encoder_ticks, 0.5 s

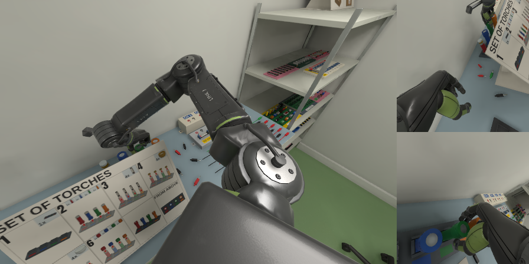R joints 102 40 -122 104 -114 91 -44, 490 -284 127, -1 0 -100, 35 -94 0, 43, tips 14 18 124, 24 76 126, 6 75 125, -10 40 63, -22 39 57. L joints 98 49 -98 84 113 -56 -31, 556 195 232, 0 0 -100, -50 87 0, 13, tips 15 -27 124, 15 -66 125, 7 -44 74, -10 -40 66, -21 -39 60. Torso joints 466. Base. Head -59 44. Camera 66 -70 619, 37 -62 -70, -86 -51 0
3211,2507,660,3233,755,3080,1547,43,14,18,124,24,76,126,6,75,125,-10,40,63,-22,39,57,3164,2603,934,3007,3338,1416,1698,13,15,-27,124,15,-66,125,7,-44,74,-10,-40,66,-21,-39,60,466,0,0,2048,1376,2549

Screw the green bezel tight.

3242,2709,632,3367,539,2753,1041,43,15,18,124,24,76,126,6,75,125,-10,40,66,-21,39,59,3164,2602,934,3005,3338,1415,1698,12,16,-27,124,15,-66,125,7,-44,74,-10,-40,66,-21,-39,60,466,0,0,2048,1377,2549
